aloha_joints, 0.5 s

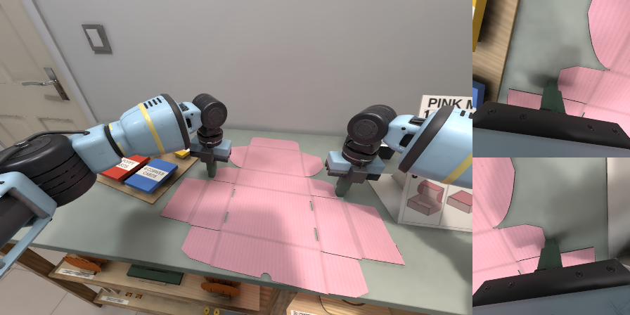R joints 129 38 -94 85 92 -91 52, 593 -242 12, 0 -5 -100, -9 -99 5, 0. L joints 122 21 -84 71 84 -97 45, 625 137 13, 1 5 -100, -8 -100 -5, 0. Torso joints 306. Base. Camera 231 11 381, 79 10 -60, 12 -99 0
[2.130, 0.359, -1.459, 1.232, 1.472, -1.693, 0.786, 0.00, 2.245, 0.666, -1.646, 1.476, 1.613, -1.592, 0.901, 0.00, 0.306, 0.000, 0.000, 0.000]

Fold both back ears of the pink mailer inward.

[2.166, 0.330, -1.429, 1.217, 1.497, -1.731, 0.796, 0.00, 2.280, 0.640, -1.614, 1.461, 1.644, -1.636, 0.910, 0.00, 0.306, 0.000, 0.000, 0.000]
